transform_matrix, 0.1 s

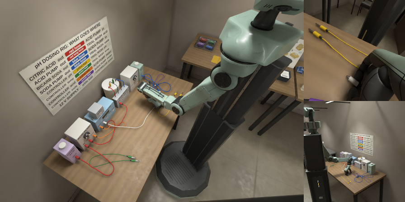R 79 -434 859, -16 -22 -96, -45 88 -12, 10, tips 22 36 129, 24 77 130, 8 53 89, -13 48 80. Base. Camera 629 222 1976, -37 -50 -78, -82 57 3
matrix: -0.877 -0.455 -0.155 0.079 -0.419 0.882 -0.215 -0.434 0.235 -0.124 -0.964 0.859; gripper: 0.010; thumb: 0.022 0.036 0.129; index: 0.024 0.077 0.130; middle: 0.008 0.053 0.089; ring: -0.013 0.048 0.080
base: 0.000 0.000 0.000

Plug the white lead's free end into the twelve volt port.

matrix: -0.877 -0.455 -0.154 0.080 -0.419 0.882 -0.217 -0.434 0.234 -0.126 -0.964 0.857; gripper: 0.005; thumb: 0.022 0.039 0.129; index: 0.024 0.072 0.131
